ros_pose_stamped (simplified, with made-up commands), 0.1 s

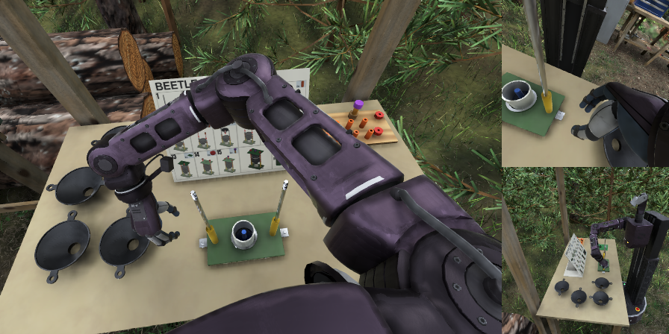R 345 70 126, 8 -35 -93, -91 37 -22, 32, tips 13 17 105, 20 62 105, 6 62 105, -9 34 55, -18 32 50. Base. Camera 116 -26 633, 51 -20 -84, -37 -93 0
pose: {position: {x: 0.3450, y: 0.0696, z: 0.1265}, orientation: {x: 0.536, y: -0.824, z: 0.173, w: 0.065}}
gripper: {position: 0.0324}
thumb: {thumb_x: 0.0132, thumb_y: 0.0169, thumb_z: 0.1050}
index: {index_x: 0.0202, index_y: 0.0616, index_z: 0.1054}
middle: {middle_x: 0.0056, middle_y: 0.0622, middle_z: 0.1054}
ring: {ring_x: -0.0086, ring_y: 0.0339, ring_z: 0.0552}
little: {little_x: -0.0181, little_y: 0.0324, little_z: 0.0501}
base: {forward: 0.0000, left: 0.0000, turn_left: 0.000}

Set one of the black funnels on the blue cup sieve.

pose: {position: {x: 0.3489, y: 0.0862, z: 0.1311}, orientation: {x: 0.651, y: -0.738, z: 0.178, w: -0.003}}
gripper: {position: 0.0323}
thumb: {thumb_x: 0.0131, thumb_y: 0.0170, thumb_z: 0.1050}
index: {index_x: 0.0203, index_y: 0.0620, index_z: 0.1054}
middle: {middle_x: 0.0057, middle_y: 0.0622, middle_z: 0.1054}
little: {little_x: -0.0179, little_y: 0.0324, little_z: 0.0502}
base: {forward: -0.0001, left: 0.0002, turn_left: 0.000}
